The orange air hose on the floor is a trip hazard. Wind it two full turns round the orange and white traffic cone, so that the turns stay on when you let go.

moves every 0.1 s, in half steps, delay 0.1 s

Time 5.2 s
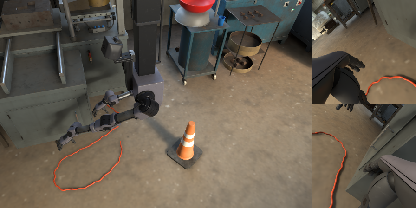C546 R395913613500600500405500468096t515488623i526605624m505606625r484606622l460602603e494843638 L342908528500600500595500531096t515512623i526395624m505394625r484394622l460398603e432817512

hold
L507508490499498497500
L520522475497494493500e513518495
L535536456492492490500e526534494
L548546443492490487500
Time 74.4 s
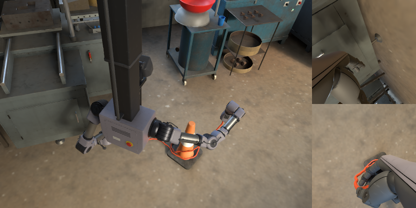C546 R656854568514558580490582443004t521542621i522562626m505560625r489537559l473536555e601826487 L364933542416515448549481415096t515512623i526395624m505394625r484394622l460398603e389861494

R459552593497448476500
R446556597496450481500
R436554597497456486500
R424552594497462491500
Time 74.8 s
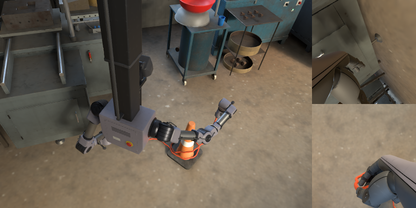C546 R645866588492559580525579444004t521542621i522562626m505560625r489537559l473536555e593830502 L364933542416515448549481415096t515512623i526395624m505394625r484394622l460398603e389861494

R413550589497466493500
R404546580498470499500
R398544571499474504500
R390542563499478509500
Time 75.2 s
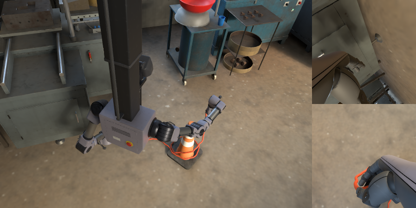C546 R625876607473561575541577452004t521542621i522562626m505560625r489537559l473536555e583833516 L364933542416515448549481415096t515512623i526395624m505394625r484394622l460398603e389861494

R386540553498482511500
R380540544499482512500
R379536532499482512500
R377538513499482512500
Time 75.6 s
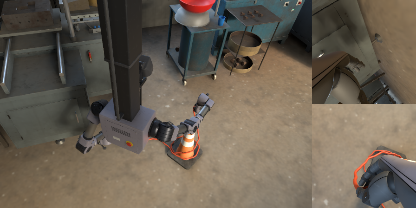C546 R599885618458559569541580457004t520542621i522562626m505560625r489537559l473536555e571838522 L364933542416515448549481415096t515512623i526395624m505394625r484394622l460398603e389861494

R375538495500482510500
R381536472503480507500
R384534453504478505500
R395532434506476502500
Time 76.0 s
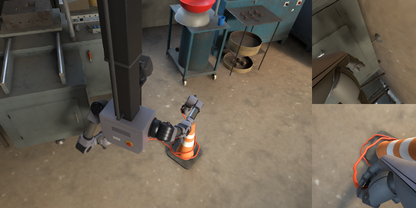C546 R572893615446556563543583464004t520542621i522562626m505560625r489537559l473536555e558852515 L364933542416515448549481415096t515512623i526395624m505394625r484394622l460398603e389861494

R407528420509474497500
R415528408509472494500
R424530402510470492500m500488494
R433542403512466489500
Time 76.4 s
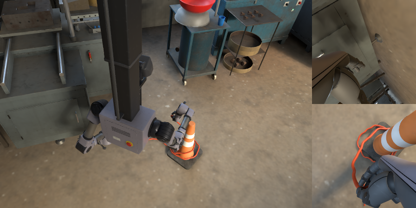C546 R551899597436554555552583478004t520542621i522562626m505560625r489537559l473536555e546866495 L364933542416515448549481415096t515512623i526395624m505394625r484394622l460398603e389861494

R444558409513464487500
R460580420513462485500
R479598435512462482500
R495610443509462480500
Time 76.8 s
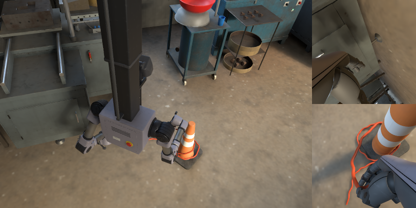C546 R540914577430558541564577502004t520542621i522562626m505560625r489537559l473536555e537871475 L364933542416515448549481415096t515512623i526395624m505394625r484394622l460398603e389861494

R505612446507464478500
R514612444507464476500
R520608439506462473500
R527594431504460469500
